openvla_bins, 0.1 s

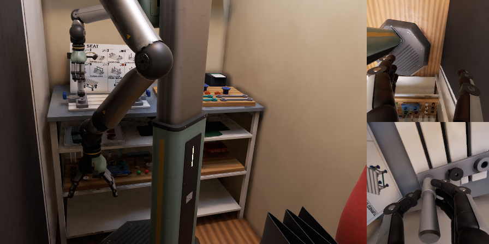R -544 -231 1601, -6 93 35, 10 36 -93, 26, tips 0 -21 144, 23 15 145, 0 23 147, -23 15 145. L -319 247 1077, -7 94 33, -95 3 -30, 126, tips 0 76 145, 23 -74 147, 0 -74 147, -23 -74 147. Base. Camera 1301, 6 -93 -35

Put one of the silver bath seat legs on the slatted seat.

128 128 128 126 170 144 22 128 128 128 128 128 128 128 128 128 128 128 128 128 128 128 128 128 128 255 128 128 128 128 128 128 128 128 128 128 128 128 128 128 128
